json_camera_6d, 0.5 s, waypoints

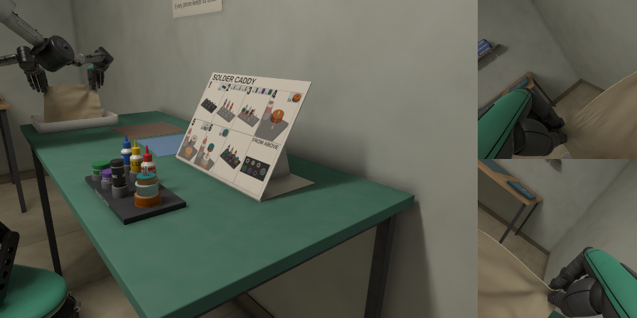R -693 -343 1617, -24 79 56, -56 -58 59, 0, tips 15 42 124, 22 49 125, 6 49 126, -13 47 121, -27 49 110. L -861 -310 1512, -6 77 64, 39 61 -69, 0, tips 15 -43 125, 22 -52 126, 4 -44 123, -12 -47 122, -27 -49 110. Base. Camera 334, 0 -95 -30
{"right": {"position": [-0.693, -0.343, 1.617], "rotation": [-0.795, 0.169, -0.582, -0.556, -0.584, 0.591], "gripper": 0.000, "thumb": [0.015, 0.042, 0.124], "index": [0.022, 0.049, 0.125], "middle": [0.006, 0.049, 0.126], "ring": [-0.013, 0.047, 0.121], "little": [-0.027, 0.049, 0.110]}, "left": {"position": [-0.861, -0.310, 1.512], "rotation": [0.920, -0.203, 0.335, 0.387, 0.607, -0.694], "gripper": 0.000, "thumb": [0.015, -0.043, 0.125], "index": [0.022, -0.052, 0.126], "middle": [0.004, -0.044, 0.123], "ring": [-0.012, -0.047, 0.122], "little": [-0.027, -0.049, 0.110]}, "base": [0.000, 0.000, 0.000]}

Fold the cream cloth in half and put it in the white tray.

{"right": {"position": [-0.704, -0.325, 1.642], "rotation": [-0.806, 0.164, -0.569, -0.551, -0.561, 0.618], "gripper": 0.000, "thumb": [0.020, 0.077, 0.105], "index": [0.019, 0.029, 0.116], "middle": [0.005, 0.037, 0.119], "ring": [-0.013, 0.047, 0.121], "little": [-0.027, 0.049, 0.110]}, "left": {"position": [-0.874, -0.292, 1.539], "rotation": [0.925, -0.206, 0.319, 0.378, 0.582, -0.720], "gripper": 0.000, "thumb": [0.020, -0.079, 0.105], "index": [0.018, -0.028, 0.115], "middle": [0.006, -0.037, 0.120], "ring": [-0.012, -0.048, 0.122], "little": [-0.027, -0.049, 0.110]}, "base": [0.000, 0.000, 0.000]}
